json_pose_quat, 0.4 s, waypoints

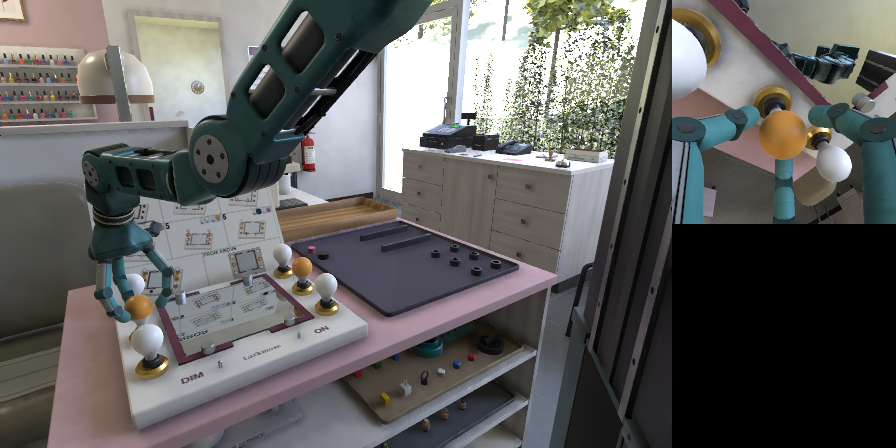R 587 -98 96, -23 10 -97, -89 38 25, 52, tips 0 -34 152, 30 17 152, -30 17 152. Base. Camera 64 347 427, 32 -90 -30, -95 -32 -2
{"arm": {"position": [0.587, -0.098, 0.096], "rotation": [0.072, 0.547, -0.827, -0.105], "gripper": 0.052, "thumb": [0.000, -0.034, 0.152], "index": [0.030, 0.017, 0.152], "middle": [-0.030, 0.017, 0.152]}, "base": [0.000, 0.000, 0.000]}

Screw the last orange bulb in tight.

{"arm": {"position": [0.586, -0.098, 0.096], "rotation": [0.071, 0.545, -0.829, -0.106], "gripper": 0.044, "thumb": [0.000, -0.030, 0.152], "index": [0.027, 0.015, 0.152], "middle": [-0.026, 0.015, 0.152]}}
